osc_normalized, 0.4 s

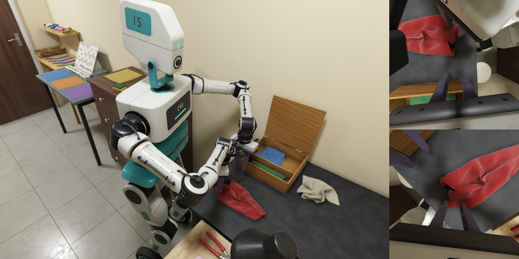R 344 7 30, -2 -1 -100, 43 -90 0, 39. L 408 142 75, 0 0 -100, -96 26 0, 34. Base. Camera 543 -704 883, -35 74 -58, 91 42 0

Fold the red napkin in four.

[0.000, -0.001, -0.098, 0.000, 0.000, 0.000, 0.39, 0.000, 0.000, 0.000, 0.000, 0.000, 0.000, 0.48, 0.000, 0.000, 0.000]
